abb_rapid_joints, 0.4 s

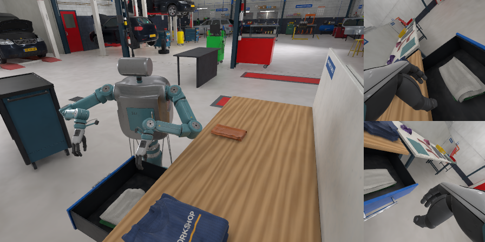R joints 59 59 -49 127 46 -85 56, 494 -256 933, 0 0 -100, 100 0 0, 36, tips 15 21 125, 21 72 125, 4 73 125. L joints 61 33 -57 116 32 -92 56, 522 120 901, 0 0 -100, -99 11 0, 56, tips 15 -11 124, 21 -82 125, 4 -82 125. Torso joints 261. Base. Camera 1392 479 1623, -88 -13 -45, -14 99 -3
T_ROB_R: MoveAbsJ [59.1,59.1,-49.1,126.7,45.7,-84.5,56.0], vmax, fine, tool0;
T_ROB_R: g_MoveTo 36.0;
T_ROB_R: Set_thumb [15.4,21.4,124.5];
T_ROB_R: Set_index [21.0,72.2,125.2];
T_ROB_R: Set_middle [3.9,72.6,125.0];
T_ROB_L: MoveAbsJ [61.2,32.5,-56.7,115.6,31.9,-91.8,55.7], vmax, fine, tool0;
T_ROB_L: g_MoveTo 56.1;
T_ROB_L: Set_thumb [15.0,-11.3,124.5];
T_ROB_L: Set_index [21.2,-82.3,125.2];
T_ROB_L: Set_middle [3.8,-82.5,125.1];
Set_torso [261.5];
Set_base [0.0,0.0,0.0];

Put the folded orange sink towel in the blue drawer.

T_ROB_R: MoveAbsJ [59.0,59.3,-49.0,126.8,45.7,-84.4,56.1], vmax, fine, tool0;
T_ROB_R: Set_thumb [15.2,20.8,124.4];
T_ROB_L: MoveAbsJ [61.3,32.4,-56.7,115.7,31.8,-91.9,55.7], vmax, fine, tool0;
T_ROB_L: g_MoveTo 56.0;
T_ROB_L: Set_thumb [15.1,-11.1,124.5];
T_ROB_L: Set_index [21.1,-83.0,124.9];
Set_base [-31.7,3.3,10.8];
